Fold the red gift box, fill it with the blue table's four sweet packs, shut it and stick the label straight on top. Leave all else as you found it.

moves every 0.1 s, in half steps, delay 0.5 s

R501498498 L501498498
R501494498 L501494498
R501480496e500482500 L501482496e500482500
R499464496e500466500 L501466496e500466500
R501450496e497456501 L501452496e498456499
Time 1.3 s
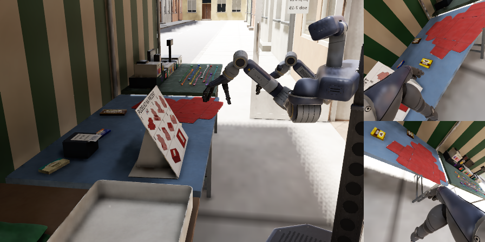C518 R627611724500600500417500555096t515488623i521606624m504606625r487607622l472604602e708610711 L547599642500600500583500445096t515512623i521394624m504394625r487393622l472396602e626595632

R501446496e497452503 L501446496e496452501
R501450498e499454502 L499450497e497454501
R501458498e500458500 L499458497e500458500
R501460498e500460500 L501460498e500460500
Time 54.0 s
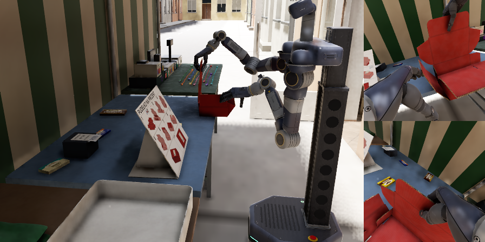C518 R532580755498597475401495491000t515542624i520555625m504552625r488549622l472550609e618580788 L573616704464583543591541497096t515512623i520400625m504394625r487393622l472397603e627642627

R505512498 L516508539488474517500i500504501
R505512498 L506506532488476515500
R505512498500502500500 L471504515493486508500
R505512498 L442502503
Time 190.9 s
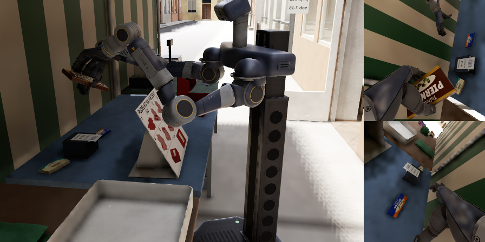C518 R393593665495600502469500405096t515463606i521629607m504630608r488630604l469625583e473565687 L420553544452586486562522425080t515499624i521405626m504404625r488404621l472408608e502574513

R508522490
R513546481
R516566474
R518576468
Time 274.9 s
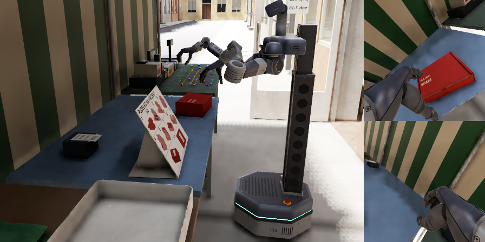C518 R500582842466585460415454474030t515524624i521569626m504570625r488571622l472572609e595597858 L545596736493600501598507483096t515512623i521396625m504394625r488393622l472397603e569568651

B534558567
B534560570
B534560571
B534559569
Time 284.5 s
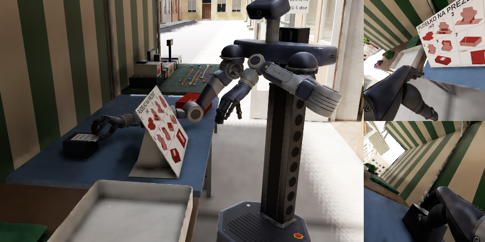C518 R413625596447553434467415459013t516531624i521558626m504561625r488561622l472563609e518620669 L550596564494600496582507557096t515512623i521396625m504394625r488393622l472397603e624568523

Rt500505500m500498500r500496500l501497500
Rt500503499i500496500r500499499l501495500
Rt501508497i500493499m500497498r500497499
Rt502512495i499490497m500495497
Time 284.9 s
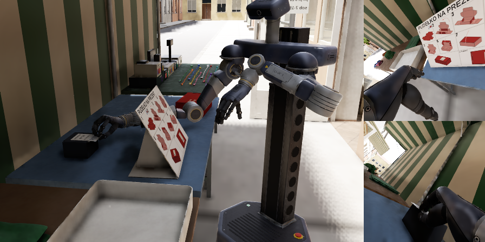C518 R413625596447553433467415459004t515535624i521553626m504555625r488556622l472557609e518620669 L550596564494600496582507557096t515512623i521396625m504394625r488393622l472397603e624568523

Rt502513495r500497499
Rt502513495i499492497m501494497r501496498
hold
hold
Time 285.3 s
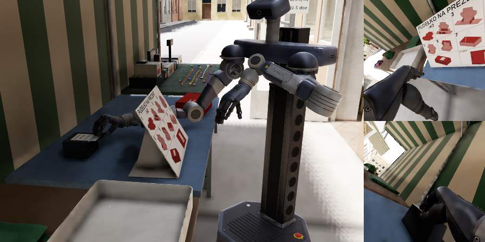C518 R413625596447553433467415459001t515538625i521553626m504555626r487554622l473551610e518620669 L550596564494600496582507557096t515512623i521396625m504394625r488393622l472397603e624568523

Ri500492497m500495498
R501498503r500497499
R501490503
R502478505
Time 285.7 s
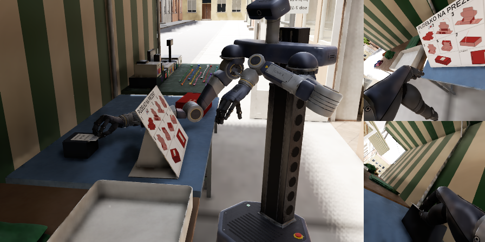C518 R413624596447552433468415459000t515540624i520552626m504553625r488553622l473549609e518620669 L550596564494600496582507557096t515512623i521396625m504394625r488393622l472397603e624568523

R504464508
R505450510
R506434513e487494525
R505424515t501511497i499491497m500498499r500498499
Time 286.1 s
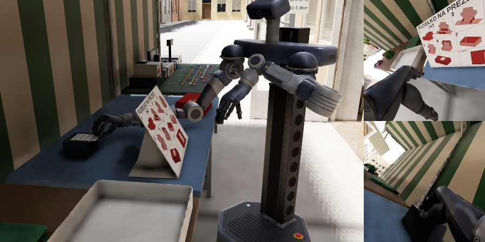C518 R413624596447553433467415458000t515540623i521551626m504553625r487553622l473549609e518620669 L550596564494600496582507557096t515512623i521396625m504394625r488393622l472397603e624568523

R503416520
R503416520
R504424518
R506448513
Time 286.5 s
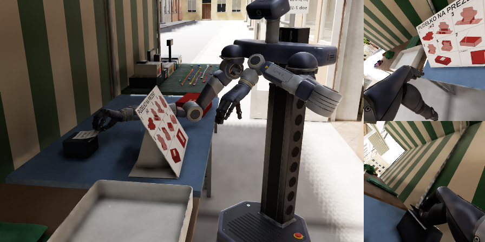C518 R413614597447553434467415458000t515541623i521551626m504552625r487551621l473549609e517620673 L550596564494600496582507557096t515512623i521396625m504394625r488393622l472397603e624568523

R504474508
hold
hold
Ri499490496
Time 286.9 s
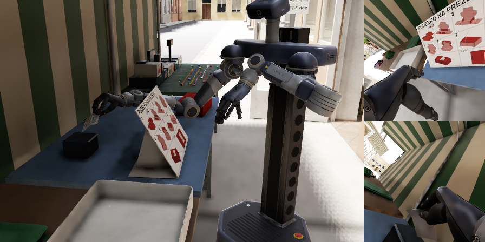C518 R414597601447553434467415458000t515541624i521552626m504552625r487551621l473549609e513617679 L550596564494600496582507557096t515512623i521396625m504394625r488393622l472397603e624568523

hold
hold
hold
hold
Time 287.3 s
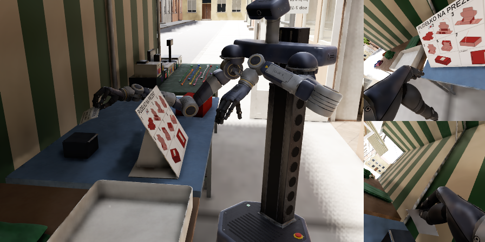C518 R414594602447553434467415459000t515541624i521552626m504552625r487551621l473549609e512616680 L550596564494600496582507557096t515512623i521396625m504394625r488393622l472397603e624568523

hold
hold
hold
hold
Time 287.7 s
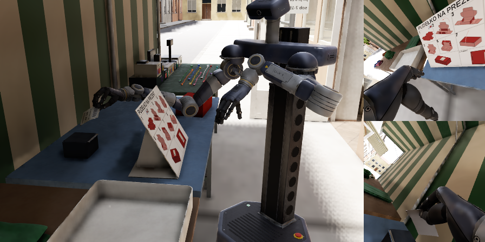C518 R414594602447553434467415459000t515540624i522551626m504552625r487551621l473549609e512616680 L550596564494600496582507557096t515512623i521396625m504394625r488393622l472397603e624568523

hold
Rt500511496i498489495
hold
hold
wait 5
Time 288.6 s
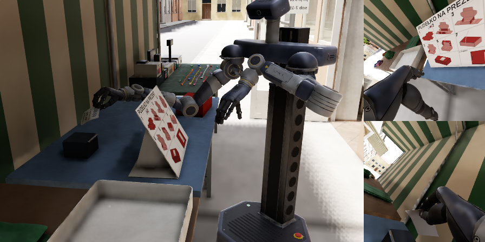C518 R414594602447553434467415459000t515541624i520551626m504552625r487551621l473549609e512616680 L550596564494600496582507557096t515512623i521396625m504394625r488393622l472397603e624568523

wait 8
R502472501
R502444501e479476512
R504420501
R504408501t500510496m500499500r501499500
R504404501
R502408501
R502420501
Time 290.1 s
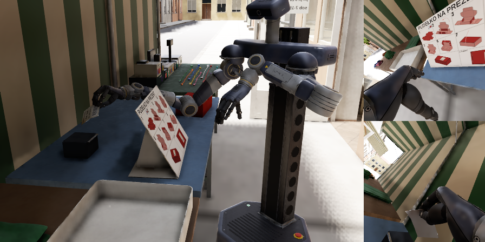C518 R414586602447553434467415458000t515541624i520551626m504552625r487551621l473549609e510614681 L550596564494600496582507557096t515512623i521396625m504394625r488393622l472397603e624568523

R504434501
R503450503
R502462501
R502478501
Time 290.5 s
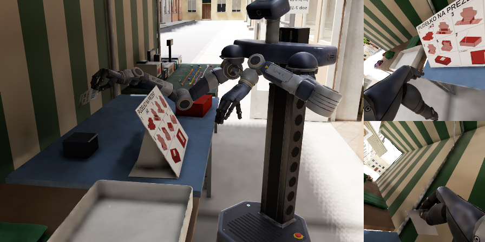C518 R414566602447553434467415458000t515540624i520551625m504552625r488552622l473549609e503604682 L550596564494600496582507557096t515512623i521396625m504394625r488393622l472397603e624568523

hold
hold
hold
hold
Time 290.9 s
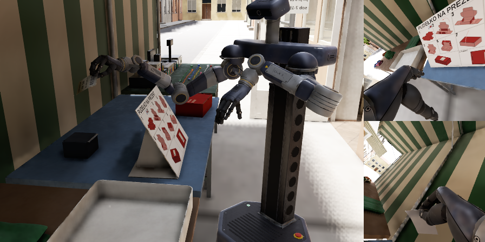C518 R414557602447553434467415458000t515540624i520551625m504552625r488552622l473549609e500598682 L550596564494600496582507557096t515512623i521396625m504394625r488393622l472397603e624568523

B497498496
B493493487
B487488476
B481483466
